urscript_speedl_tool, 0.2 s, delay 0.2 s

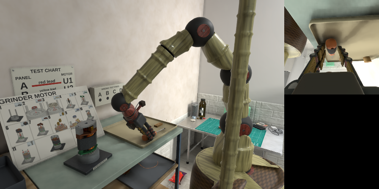R 28 406 848, 42 76 50, -76 0 65, 43. Camera 440, 0 22 97, 100 0 0

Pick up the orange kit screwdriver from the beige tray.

speedl(in_tool([0.000, 0.000, 0.000, 0.00, 0.00, 0.00]), a=5)
rq_move(215)
